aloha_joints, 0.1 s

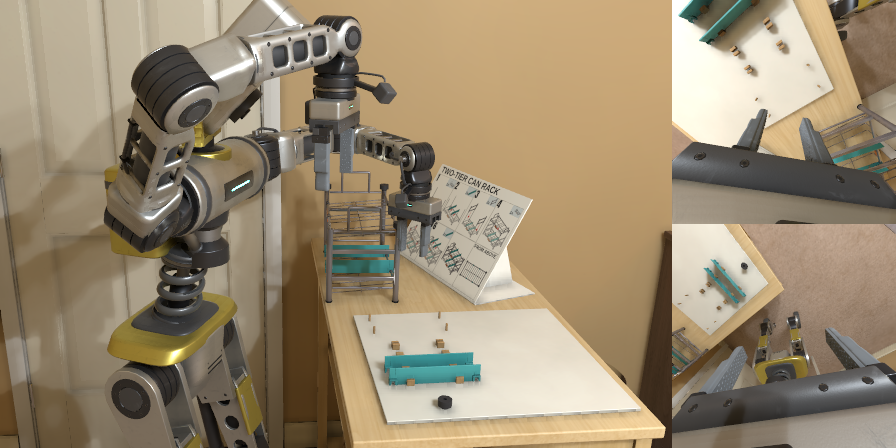R joints 147 30 -105 100 -40 98 -114, 326 -101 476, 0 0 -100, 0 -100 0, 110. L joints 95 76 -95 117 -89 90 -71, 371 337 208, 0 1 -100, -93 37 0, 46. Torso joints 458. Base. Camera 656 -1127 742, -29 91 -31, 95 31 1
[1.660, 1.334, -1.656, 2.043, -1.560, 1.568, -1.242, 0.42, 2.558, 0.531, -1.835, 1.748, -0.706, 1.703, -1.982, 1.00, 0.458, 0.000, 0.000, 0.000]

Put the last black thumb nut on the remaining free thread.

[1.656, 1.146, -1.722, 2.000, -1.575, 1.497, -0.766, 0.42, 2.561, 0.528, -1.832, 1.736, -0.701, 1.713, -1.985, 1.00, 0.455, 0.000, 0.000, 0.000]
